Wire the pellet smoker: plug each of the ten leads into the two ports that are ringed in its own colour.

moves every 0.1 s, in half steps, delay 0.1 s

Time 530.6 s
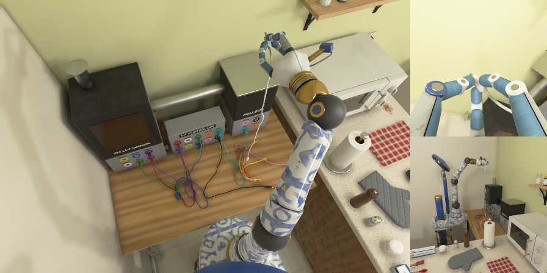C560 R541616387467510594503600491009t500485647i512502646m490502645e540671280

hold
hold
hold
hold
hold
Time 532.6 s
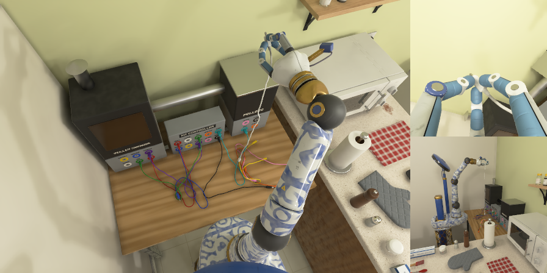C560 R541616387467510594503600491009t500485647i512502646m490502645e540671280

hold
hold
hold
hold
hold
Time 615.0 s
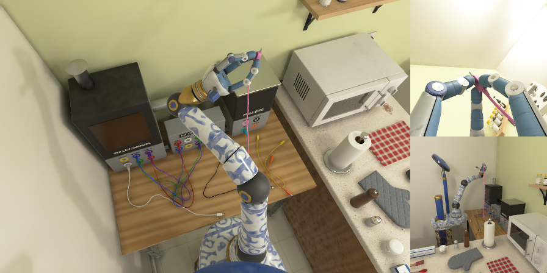C560 R528620377581443517555582511010t500484647i512502646m489503646e532678311

R454504495502484500500
R456506495502486500500
R466504496500488500500
R476502496500492500500
R490500497500496500500
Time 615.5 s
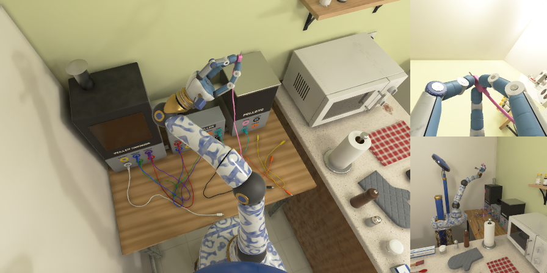C560 R516621376578443528553582519010t500484647i512502646m489503646e529678310

hold
R500498500
hold
hold
hold
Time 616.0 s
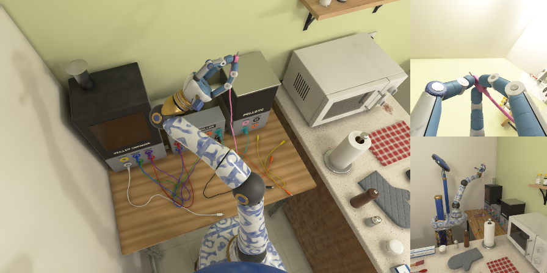C560 R515621375577443529553582520010t500484647i512502646m489503646e529678310

hold
hold
hold
hold
hold
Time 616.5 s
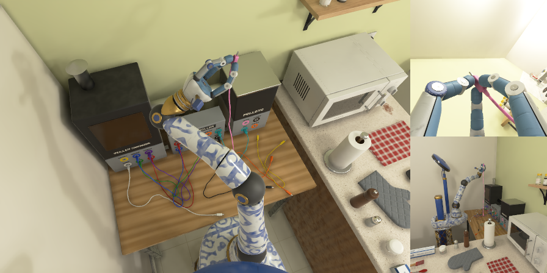C560 R515621375577443529553582520010t500484647i512502646m489503646e529678310

hold
hold
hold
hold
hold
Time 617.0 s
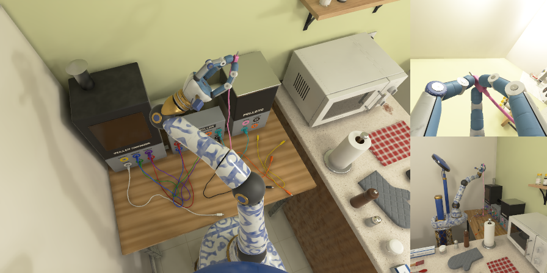C560 R515621375577443529553582520010t500484647i512502646m489503646e529678310

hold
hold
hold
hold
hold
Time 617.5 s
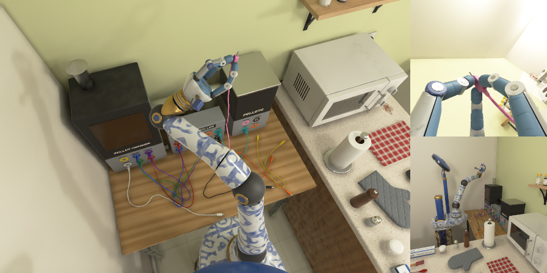C560 R515621375577443529553582520010t500484647i512502646m489503646e529678310

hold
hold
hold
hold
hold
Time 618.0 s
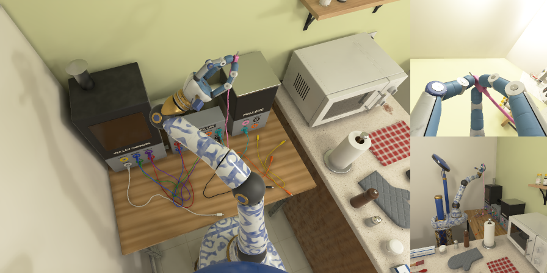C560 R515621375577443529553582520010t500484647i512502646m489503646e529678310

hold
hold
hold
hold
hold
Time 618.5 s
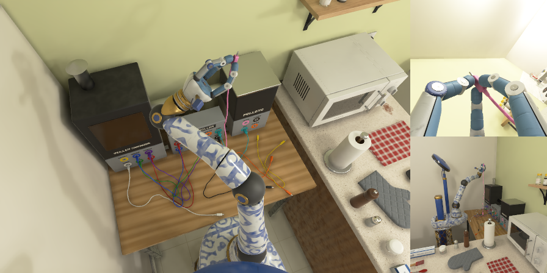C560 R515621375577443529553582520010t500484647i512502646m489503646e529678310

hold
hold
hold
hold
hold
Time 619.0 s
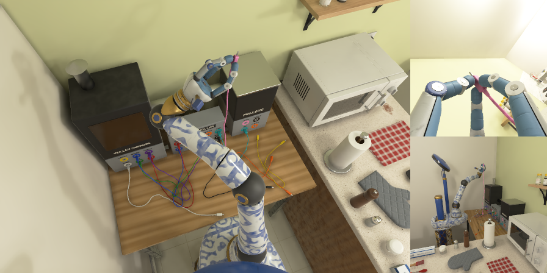C560 R515621375577443529553582520010t500484647i512502646m489503646e529678310

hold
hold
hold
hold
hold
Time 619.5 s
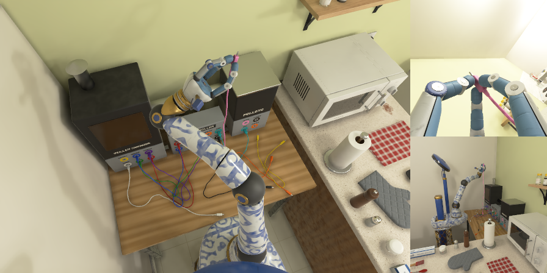C560 R515621375577443529553582520010t500484647i512502646m489503646e529678310

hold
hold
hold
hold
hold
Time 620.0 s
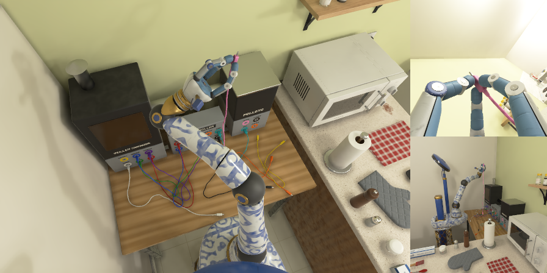C560 R515621375577443529553582520010t500484647i512502646m489503646e529678310

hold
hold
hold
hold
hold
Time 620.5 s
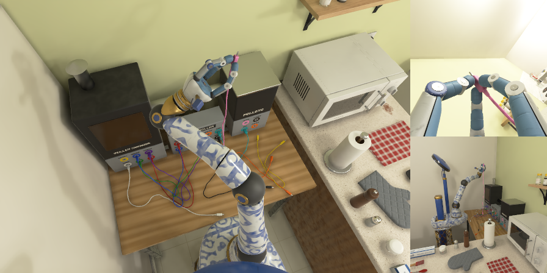C560 R515621375577443529553582520010t500484647i512502646m489503646e529678310

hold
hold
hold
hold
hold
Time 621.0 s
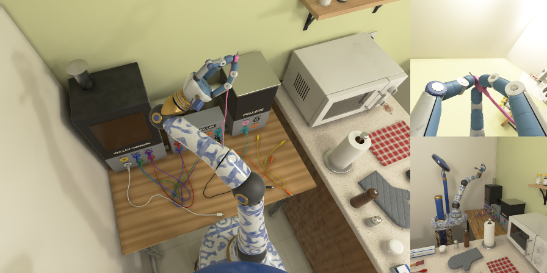C560 R515621375577443529553582520010t500484647i512502646m489503646e529678310

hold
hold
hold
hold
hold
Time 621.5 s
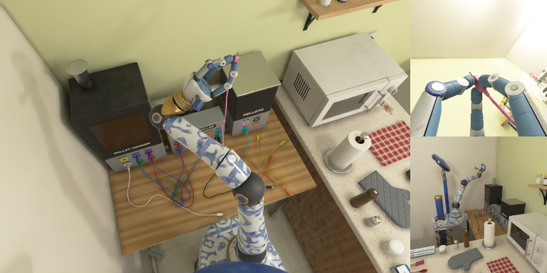C560 R515621375577443529553582520010t500484647i512502646m489503646e529678310

R500502498500502502500
R502506496498502506500
R502510496497502508500
R503514492497504510500
R501518492495506514500e479498491
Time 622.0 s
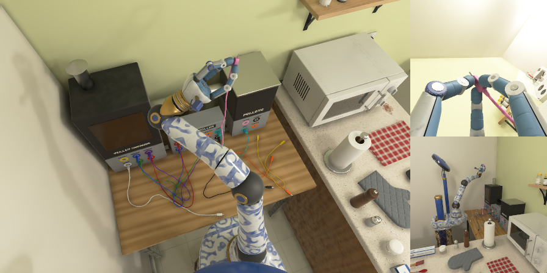C560 R515623374580447529550585518010t500484647i512502646m489503646e528679311

R499522490493506516500e464496474
R499524484495508520500e454496465
R503528482495508522500e450500465
R503534480492510526500e448502465
R506538476492510530500e446506466
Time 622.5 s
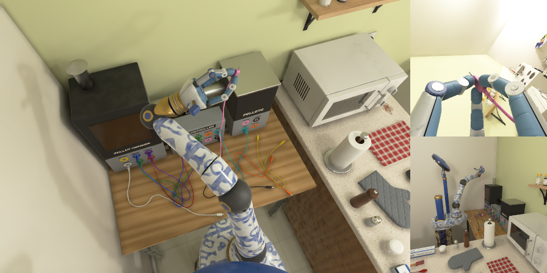C560 R516630371589462525536593511010t500484647i512502646m489503646e519678305

R506544474492512532500e444510468
R508548472492514534500e444514472
R514556477494514538500e447518481
R519566483493514542500e455518489
R528576496493514546500e464518502
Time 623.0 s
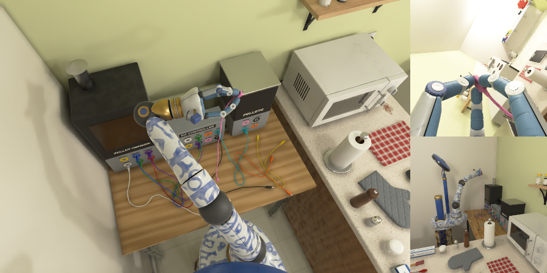C560 R520644365599493515507600501010t500484647i512502646m489503646e505681297

R540582509495516548500e475516514
R551586523497516550500e494512528
R560590538497514552500e514504537
R567596550497510552500e529500542
R572598561499508550500
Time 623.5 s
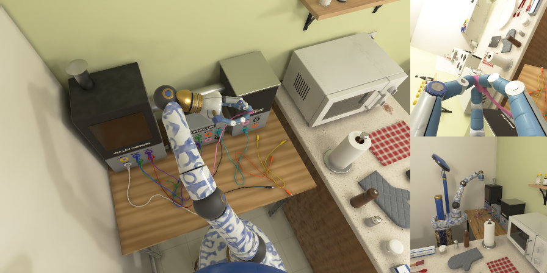C560 R532669370593536502464593500010t500484647i512502646m489503646e501684302

R574602563499504544500
R574608563499500540500
R568612557500494536500
R563616552502488532500
R559620548500482528500
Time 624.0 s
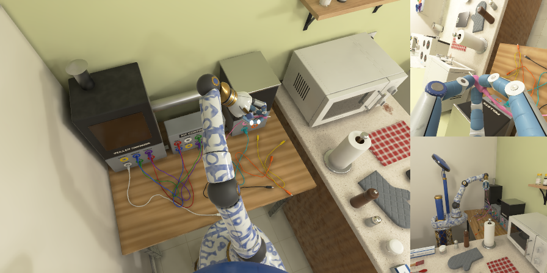C560 R550698386574567500433574500010t500484647i512502646m489503646e511682309

R555624542501478522500
R550628539499470516500
R542632535499464514500
R534634534499458510500
R526634532500452504500
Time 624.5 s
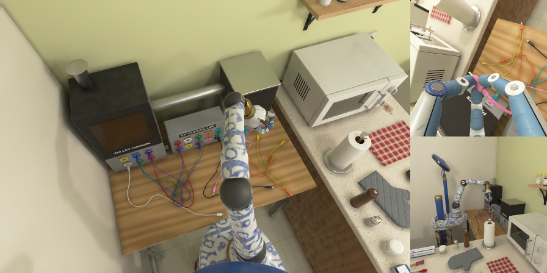C560 R563733397561578514424562482010t500484647i512502646m489503646e520679307

R518628529502448500500
R508620525502446500500
R503610520502446498500
R497602518504446496500
R493596520504446496500
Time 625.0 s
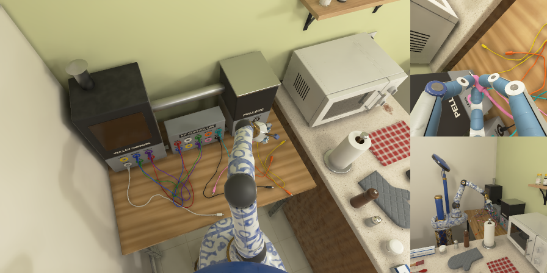C560 R567765405549578540440563451010t500484647i512502646m489503646e523678309

R489588521504446496500
R488582525506446496500
R486576527508446497500
R486568533508446497500
R483560539506446496500
